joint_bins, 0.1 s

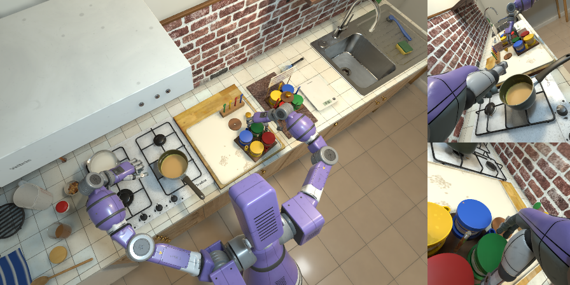R joints 98 67 -65 81 101 -67 -36, 556 -361 105, 1 -3 -100, 71 71 -2, 84, tips 16 -3 125, 24 97 125, 6 96 125, -10 40 66. L joints 148 47 -119 46 -30 91 109, 558 333 299, 0 -10 -100, -31 95 -9, 0, tips 65 -95 80, 23 -80 105, 5 -84 111, -13 -79 106. Torso joints 441. Base. Camera 114 193 1411, 34 -20 -92, -51 -86 1

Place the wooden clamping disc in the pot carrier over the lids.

132 127 129 130 125 124 135 224 128 128 128 128 128 128 128 128 128 128 128 128 128 128 128 128 128 128 128 0 128 128 128 128 128 128 128 128 128 128 128 128 128 128 128 128
